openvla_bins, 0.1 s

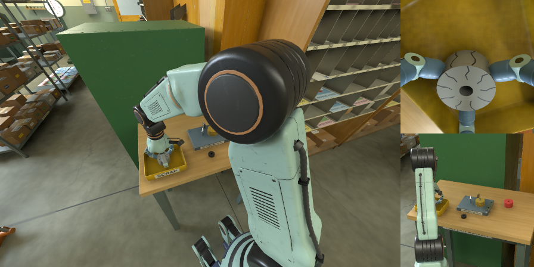R -165 113 603, -1 72 70, -58 56 -59, 47, tips 0 -32 138, 27 16 134, -28 15 135. Camera 525, 0 -72 -70

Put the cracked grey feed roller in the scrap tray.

128 128 128 128 128 128 58 128 128 128 128 128 128 128 128 128
